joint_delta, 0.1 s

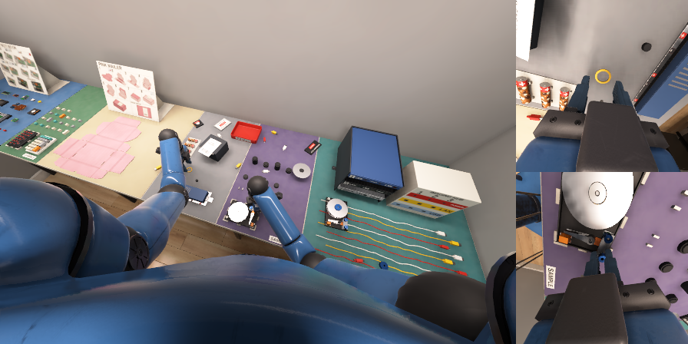R joints -42 8 98 0 -106 -69, 379 51 45, -1 0 -100, 94 35 -1, 14. L joints 28 33 59 0 -92 -120, 565 470 39, 0 0 -100, -100 5 0, 46. Torso joints 730. Base. Camera 98 10 821, 52 7 -85, 14 -99 0

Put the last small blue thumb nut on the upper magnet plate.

R497495503497507503494 B500500500
